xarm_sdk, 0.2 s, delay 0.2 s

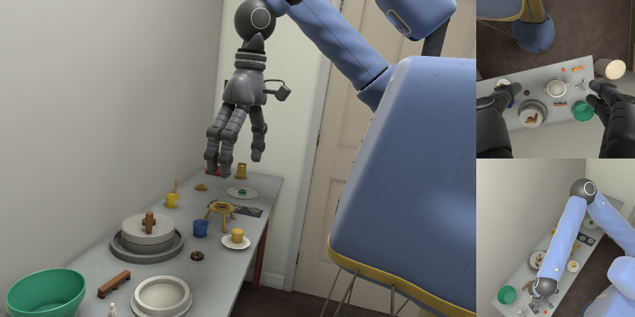R 337 309 414, 0 0 -100, 0 100 0, 124, tips 0 -75 177, 15 72 178, -15 72 178. Base. Camera 26 869 579, 47 -84 -25, -85 -51 11
arm.set_servo_cartesian([337.3, 309.5, 413.8, 179.8, -0.1, -180.0])
arm.set_gripper_position(694)
arm.move_thumb(0.0, -75.3, 176.5)
arm.move_index(15.2, 71.5, 177.9)
arm.move_middle(-15.2, 71.5, 177.9)
base.move(0.0, 0.0, 0.0)

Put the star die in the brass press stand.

arm.set_servo_cartesian([382.0, 222.7, 372.7, 180.0, -0.1, -180.0])
arm.set_gripper_position(539)
arm.move_thumb(0.0, -63.7, 176.7)
arm.move_index(15.2, 52.2, 178.0)
arm.move_middle(-15.2, 52.2, 178.0)
base.move(0.0, 0.1, 0.0)
